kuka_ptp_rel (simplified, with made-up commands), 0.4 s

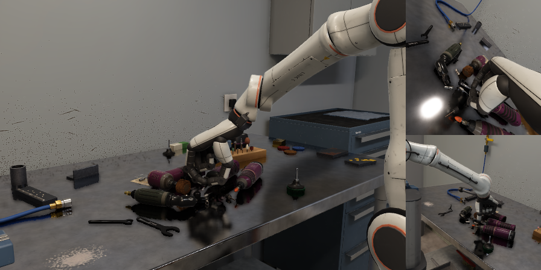R joints 86 2 115 26 47 -78, 204 -511 19, 1 0 -100, 71 -70 1, 0, tips 25 54 154, 27 75 156, 10 64 89, -14 60 80, -31 60 72. Torso joints 387. Camera 586 364 347, -38 -90 -19, -92 39 1

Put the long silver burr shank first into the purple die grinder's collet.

PTP_REL {A1 0.28, A2 0.23, A3 -0.34, A4 -0.06, A5 0.29, A6 -0.28}
GRIP(0.3)
